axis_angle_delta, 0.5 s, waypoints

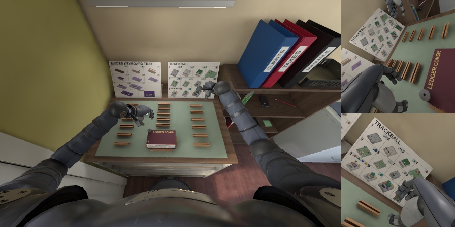R 673 -232 170, 17 0 -99, 99 -2 17, 48, tips 15 15 125, 21 78 125, 4 78 125, -13 79 122, -28 81 109. L 488 142 136, 0 -1 -100, -77 64 0, 48, tips 15 -15 124, 24 -78 126, 6 -78 125, -10 -40 66, -21 -40 59. Base. Head 0 54. Camera 123 0 716, 58 0 -81, 0 -100 0

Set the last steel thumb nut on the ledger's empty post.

right position: 0.0 0.0 0.0; gripper: 4.8; thumb: 0.0 0.0 0.0; index: 0.0 0.0 0.0; middle: -0.1 0.0 0.0; little: 0.0 0.0 0.0
left position: 11.0 3.3 -1.9; rotation: 0.01 -0.01 1.00 32.2; gripper: 4.8; thumb: 0.0 0.0 0.0; index: 0.0 0.0 0.0; middle: 0.0 -0.1 0.0; ring: 0.0 0.0 0.0; little: 0.0 0.0 -0.1
base: 0.0 0.0 0.0
